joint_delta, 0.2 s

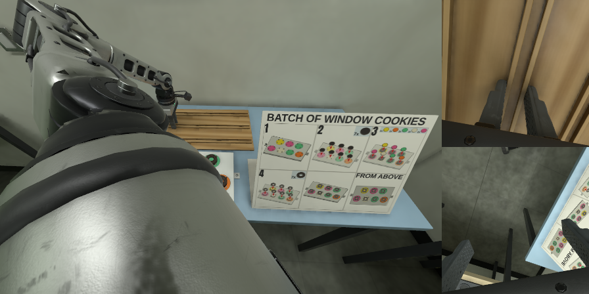R joints 111 42 -66 116 -57 115 -95, 305 -153 400, 0 0 -100, 0 100 0, 110. L joints 53 104 -97 83 -73 49 -61, 196 635 21, 0 0 -100, -56 -83 0, 24. Torso joints 482. Base. Head 57 50. Camera 82 65 501, 35 54 -77, 84 -54 0

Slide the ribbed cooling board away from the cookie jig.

L500499504503496502506486 B500500500 E500500
